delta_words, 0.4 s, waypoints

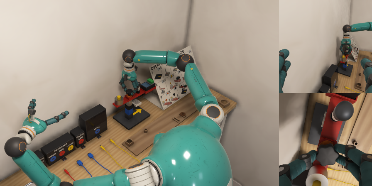R -39 1070 1366, 0 100 0, 89 0 -46, 30, tips 0 -23 145, 12 24 146, -12 25 147. L -359 828 927, 27 7 96, 96 11 -27, 126, tips 0 75 145, 12 -74 147, -12 -74 147. Base. Camera 1297, 1 62 78, 100 -2 0

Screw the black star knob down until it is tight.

R right 2 cw 54 close 15t500520493i500484495m500482495 L right 0 B500500500
